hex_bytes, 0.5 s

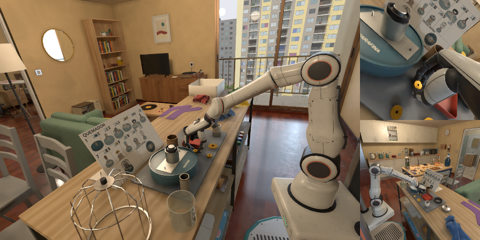R 41 569 865, 0 100 0, -96 0 29, 18, tips 21 46 176, 34 86 178, 9 85 177, -15 61 80, -31 59 73. Camera 1426, -3 40 92, 100 8 0

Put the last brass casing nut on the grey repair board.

8007F0818800800801F6E7E976D82580F845818802829817800800800800800800
